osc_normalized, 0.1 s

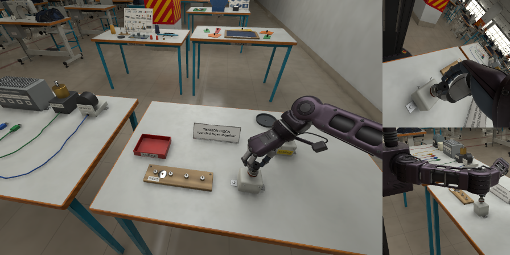R 457 -161 120, 0 1 -100, -29 96 1, 24, tips 13 20 105, 19 57 105, 4 58 105, -9 36 47, -18 35 43. Base. Camera 135 5 546, 74 7 -67, 9 -100 0

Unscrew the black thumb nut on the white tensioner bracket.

[0.004, 0.002, -0.002, -0.003, -0.002, -0.211, 0.27, 0.000, 0.000, 0.000, 0.000, 0.000, 0.000, 0.000, -0.007, -0.001, 0.000, 0.000, 0.000, 0.000, 0.000, 0.000, 0.000, 0.000, 0.000]
